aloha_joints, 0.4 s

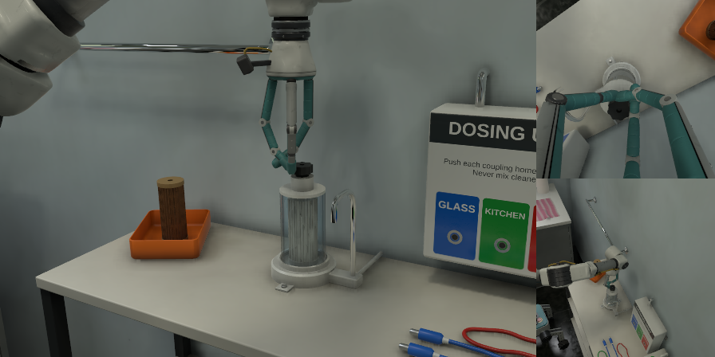R joints -22 133 10 90 -49 70 165, 533 -392 194, -1 2 -100, 93 38 0, 25, tips 0 -17 197, 0 -13 194, 26 1 191. Torso joints 281. Base. Camera -349 -748 456, 87 39 -28, 40 -91 -3
[-0.384, 2.323, 0.173, 1.578, -0.858, 1.218, 2.879, 0.14, 0.000, -0.017, 0.197, 0.000, -0.013, 0.194, 0.026, 0.001, 0.191, 0.281, 0.000, 0.000, 0.000]

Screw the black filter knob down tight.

[-0.364, 2.322, 0.191, 1.582, -0.876, 1.243, 2.785, 0.16, 0.000, -0.029, 0.199, 0.026, 0.008, 0.199, -0.018, 0.018, 0.199, 0.281, 0.000, 0.000, 0.000]
